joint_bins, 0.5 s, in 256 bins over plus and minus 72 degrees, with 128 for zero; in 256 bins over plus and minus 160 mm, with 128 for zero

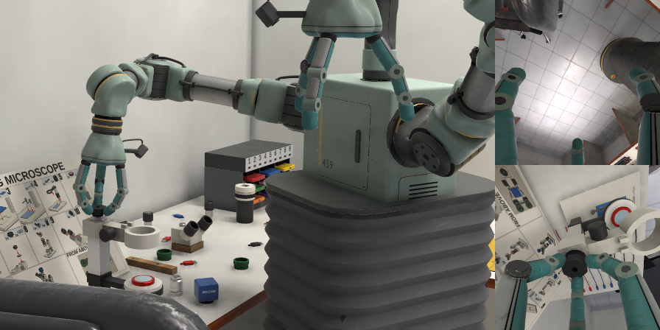R joints 102 52 -96 109 -121 103 132, 501 -266 226, 14 2 -99, 30 95 6, 28, tips 0 -26 146, 18 9 146, -17 9 147. L joints 151 50 -127 75 -119 149 -131, 426 420 506, -1 0 -100, 0 -100 0, 142, tips 0 82 147, 71 -41 147, -71 -41 147. Torso joints 333. Base. Camera 998 1191 638, -49 -85 -21, -87 50 2

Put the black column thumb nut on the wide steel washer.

133 122 119 114 138 134 77 68 128 112 133 143 138 134 113 140 134 128 128 128 128 128 128 128 255 128 128 128 128 128 128 128 128 128 128 128 128 128
